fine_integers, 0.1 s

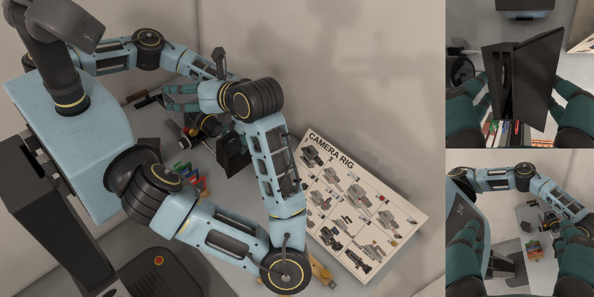R 282 -108 586, 4 84 -53, 96 -18 -22, 112, tips 19 -66 131, 19 66 131, -19 66 131, -19 -66 131. L 487 -43 202, -1 5 -100, -1 -100 -5, 75, tips 19 42 130, 19 -49 131, -19 -49 131, -19 43 131. Base. Camera -53 -579 1113, 41 47 -78, 75 -66 0
28179,-10843,58635,-18045,-13298,-7733,11170,1857,-6587,13115,1857,6571,13121,-1857,6571,13121,-1857,-6571,13121,48730,-4295,20204,-30870,171,135,7479,1870,4221,13009,1857,-4877,13127,-1857,-4867,13123,-1857,4276,13084,0,0,0

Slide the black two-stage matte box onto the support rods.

28157,-10822,58641,-18049,-13312,-7745,11170,1857,-6583,13117,1857,6567,13123,-1857,6567,13123,-1857,-6567,13123,48833,-1883,20335,-30854,168,136,6029,1868,1491,12633,1857,232,11926,-1857,243,11919,-1857,-117,12082,-20,-18,-3
